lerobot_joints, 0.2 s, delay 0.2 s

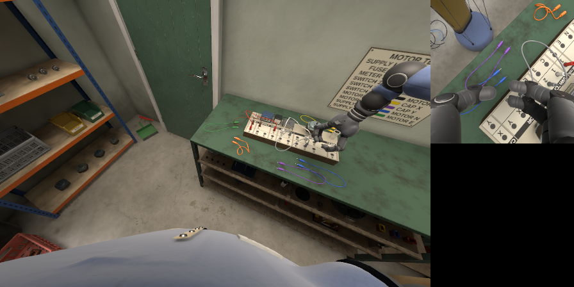R joints 101 65 -109 105 -76 18 105, 672 -427 170, -11 26 -96, 90 43 1, 21, tips 0 -22 158, 15 21 160, -15 21 160. Torso joints 782. Base. Camera 131 6 751, 60 12 -79, 19 -98 -1
{"j1.pos": 101.5, "j2.pos": 64.9, "j3.pos": -108.6, "j4.pos": 105.2, "j5.pos": -75.8, "j6.pos": 17.7, "j7.pos": 105.3, "grip.pos": 13, "thumb_x.pos": 0.0, "thumb_y.pos": -22.3, "thumb_z.pos": 158.4, "index_x.pos": 15.2, "index_y.pos": 20.8, "index_z.pos": 159.8, "middle_x.pos": -15.2, "middle_y.pos": 20.6, "middle_z.pos": 159.8, "t1.pos": 781.8, "forward.pos": 0.0, "left.pos": 0.0, "turn_left.pos": 0.0}

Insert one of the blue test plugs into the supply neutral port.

{"j1.pos": 105.6, "j2.pos": 61.9, "j3.pos": -112.6, "j4.pos": 115.7, "j5.pos": -78.1, "j6.pos": 1.0, "j7.pos": 72.0, "grip.pos": 13, "thumb_x.pos": 0.0, "thumb_y.pos": -22.5, "thumb_z.pos": 158.6, "index_x.pos": 15.2, "index_y.pos": 21.3, "index_z.pos": 159.7, "middle_x.pos": -15.2, "middle_y.pos": 20.6, "middle_z.pos": 159.9, "t1.pos": 781.4, "forward.pos": 0.0, "left.pos": 0.0, "turn_left.pos": 0.0}
